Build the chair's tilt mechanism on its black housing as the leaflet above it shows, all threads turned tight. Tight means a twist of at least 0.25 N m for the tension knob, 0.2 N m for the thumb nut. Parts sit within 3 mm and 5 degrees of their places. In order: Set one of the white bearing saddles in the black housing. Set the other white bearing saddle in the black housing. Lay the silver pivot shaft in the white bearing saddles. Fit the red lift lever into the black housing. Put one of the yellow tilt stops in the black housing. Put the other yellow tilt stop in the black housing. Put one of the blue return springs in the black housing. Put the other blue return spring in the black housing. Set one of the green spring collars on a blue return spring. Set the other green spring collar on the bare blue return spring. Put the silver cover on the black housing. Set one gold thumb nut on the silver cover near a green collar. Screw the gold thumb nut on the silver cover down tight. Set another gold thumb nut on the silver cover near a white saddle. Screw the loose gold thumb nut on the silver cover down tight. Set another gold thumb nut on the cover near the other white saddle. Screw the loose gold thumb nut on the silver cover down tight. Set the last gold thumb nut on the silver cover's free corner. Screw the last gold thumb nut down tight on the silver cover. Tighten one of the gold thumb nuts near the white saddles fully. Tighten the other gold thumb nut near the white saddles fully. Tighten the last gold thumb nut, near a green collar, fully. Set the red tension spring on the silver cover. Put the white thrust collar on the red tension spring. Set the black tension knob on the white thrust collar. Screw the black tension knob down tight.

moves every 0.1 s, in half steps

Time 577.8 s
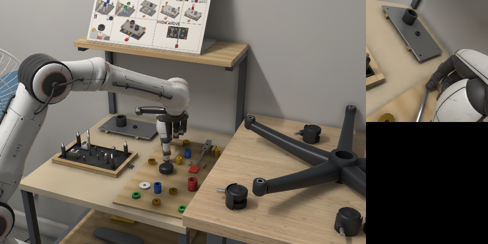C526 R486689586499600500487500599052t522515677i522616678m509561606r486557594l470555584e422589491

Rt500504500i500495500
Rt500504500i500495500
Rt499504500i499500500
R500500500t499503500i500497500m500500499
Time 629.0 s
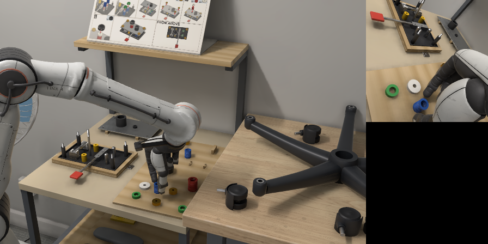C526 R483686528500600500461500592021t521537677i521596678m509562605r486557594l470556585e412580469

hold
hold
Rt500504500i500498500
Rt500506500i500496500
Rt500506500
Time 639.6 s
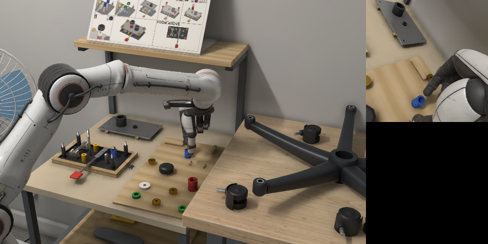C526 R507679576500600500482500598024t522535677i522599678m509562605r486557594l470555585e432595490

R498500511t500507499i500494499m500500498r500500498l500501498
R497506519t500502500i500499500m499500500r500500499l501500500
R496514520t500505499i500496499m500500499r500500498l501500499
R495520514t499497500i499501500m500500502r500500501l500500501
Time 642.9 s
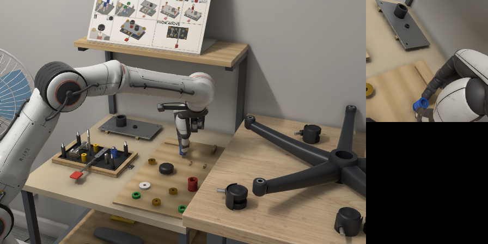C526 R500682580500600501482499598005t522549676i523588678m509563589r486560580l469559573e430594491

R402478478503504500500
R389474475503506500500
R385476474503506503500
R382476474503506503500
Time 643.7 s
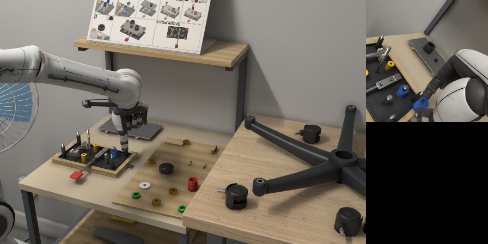C526 R451672569500600507492493599005t522549676i523588678m509563589r485560580l469559573e391575466

R407488479500504503500
R435502486
R464512492
R487512497
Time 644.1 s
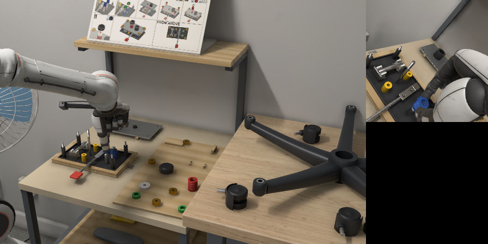C526 R439673566500600507494493600005t522549676i523588678m509563589r485560580l469559573e382575457

hold
hold
hold
hold
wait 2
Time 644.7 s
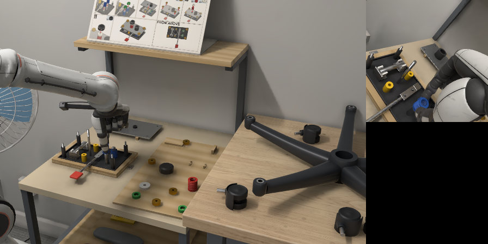C526 R439674566499600507493493600005t522549676i523588678m509563589r485560580l469559573e382575457

R503500500
hold
hold
hold
R498500499
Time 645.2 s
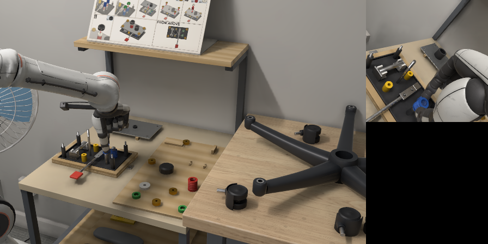C526 R439674566499600507493493600005t522549676i523588678m509563589r485560580l469559573e382575458

R498504499
R497506500
R500508500
R500510500
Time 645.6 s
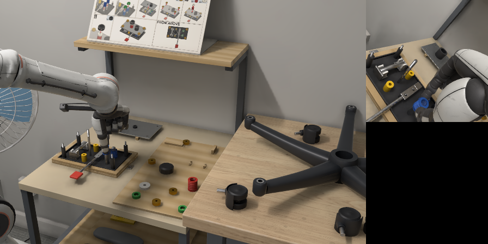C526 R439675567499600507493493600005t522549676i523588678m509563589r485560580l469559573e383575458

R500510500
R498506499t502511497i501489497m500501500r500501499
hold
hold
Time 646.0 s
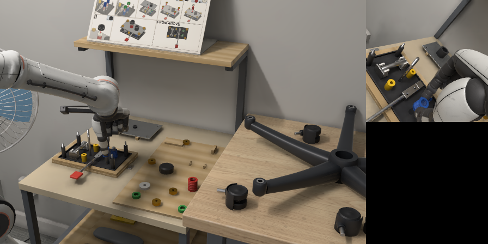C526 R439677567499600507493493600006t522549676i522588678m510564589r486560580l469559572e383575459

R501500498
hold
hold
R500508500
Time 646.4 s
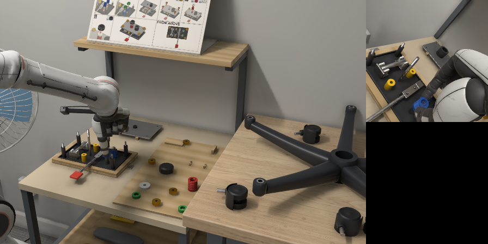C526 R439677567499600507493493600006t523549676i522588678m510564589r486561580l469559572e383575459

R500516500
R501522498
R501522498
R500522500
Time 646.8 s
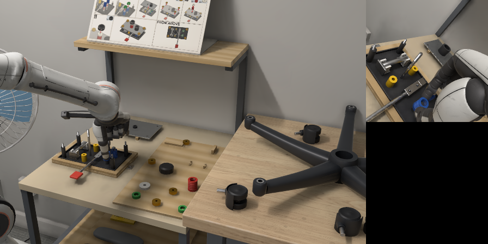C526 R439681567499600507493493600006t523549676i522588678m510564589r486561580l469559572e385575460

R500520500
R500514497
R500506497
R500502500
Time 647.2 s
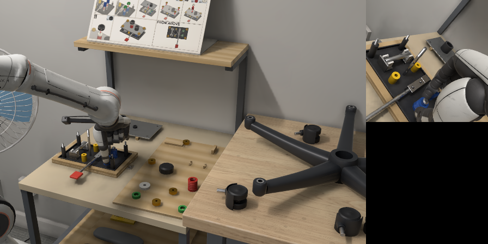C526 R439685567499600507493493600006t523549676i522588678m510564589r486561580l469559572e386575461

R500500500
hold
hold
Rt500505499i501494499
Rt501500500i500499500
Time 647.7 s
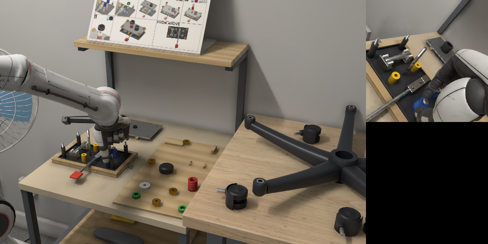C526 R439685567499600507493493600006t523549676i522588678m510564589r486561580l469559572e386575462

Rt500499500i500501500
Rt500499500i500501500
Rt500498500i500502500
Rt500497500i500503500
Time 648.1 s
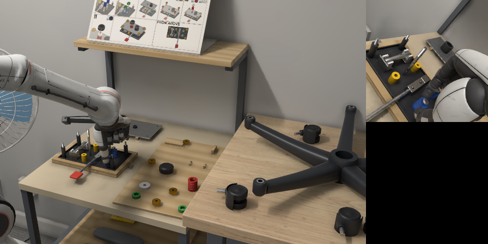C526 R439685567499600507493493600009t523547677i522590678m510564589r486561580l469559572e386575462

Rt499491500i499507500m500497504r500500504l501498503
Ri500505500m500499505r500498505l501496505
Ri500502500m499499510r500497510l501498507
Rt499498500l500499505
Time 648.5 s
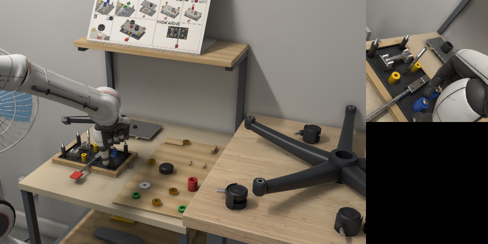C526 R439685567499600507493493600020t522538677i522596678m509562595r486558586l469556578e386575462

Rm500500504r500501505
Rm500500503r500500503l500500502
Rm500500503r500500503l501500502
Rm500500503l501500502
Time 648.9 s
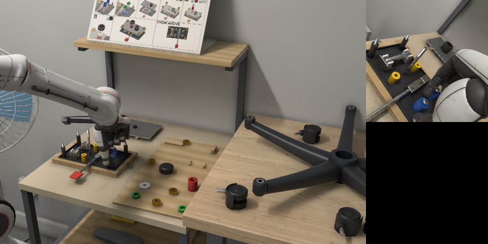C526 R439685567499600507493493600020t521538677i522596678m509562601r486558592l469556582e386575462

Rm500500503r500499502l501500502
R500490500t500499500m500500503l501500502
R498472499m500500503
R500466497t500497500i500502500l500500501
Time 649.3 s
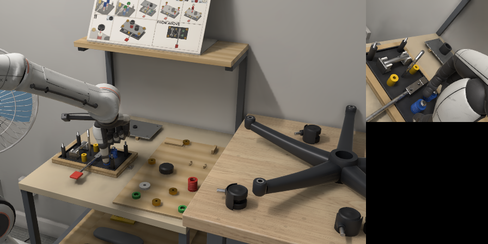C526 R439681567499600507493493600021t521537677i522596678m509561605r486557594l470556584e385575461

R501472498
R500484500
R500486500i499501500
R500490500
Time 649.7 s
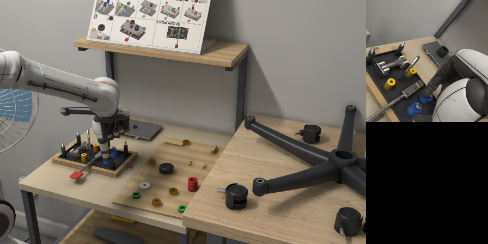C526 R439677567499600507493493600024t521535677i522598678m509562605r486557594l470556584e384575459

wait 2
Ri500501500
R500498497t500494501i500508501
Rt500479503i499524503
Rt500463501i499536500
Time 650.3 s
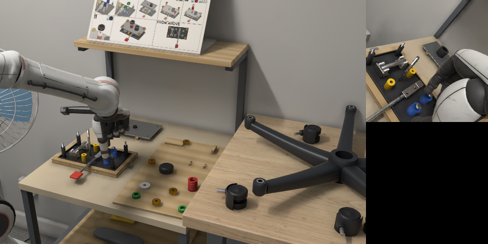C526 R439677567499600507493493600038t521526678i521610680m509562605r486557594l470556584e383575459

Rt500461498i500534498
Rt500472496i501525496
Rt500486497
hold
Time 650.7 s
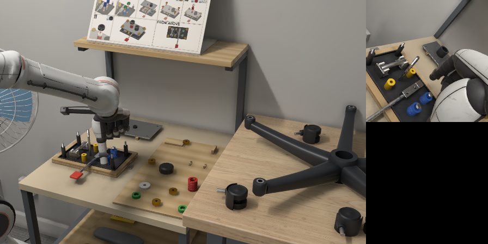C526 R439677567499600507493493600097t521486676i521647677m509562605r486557594l470556584e383575459

hold
R506486490t500504501i500497501
R517478475t500510501i500492501
R537488442500496500500t500514501i500488501
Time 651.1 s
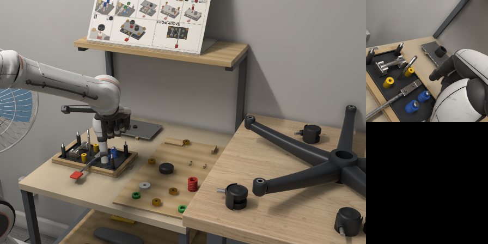C526 R441675564499600507493493600091t521490676i521642678m509562605r486557594l470556585e382575458

R552510413497494500500t500513500i500488500
R563522398497492500500t500511500i500489500
R564528397497492500500t500512500i500489500
R565532395494492500500t500513500i500489500
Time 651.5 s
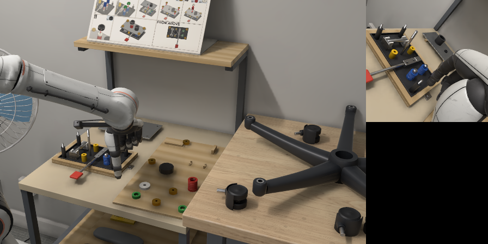C526 R454678544499600507488493599066t521506677i522626678m509562605r486557594l470556585e382575458

R565532395494492500500t500512500i500489500
R562532402494492500500t500509499i500489495
R554534414494494500500t500509494i500488489
R534534442t500510487i501488481
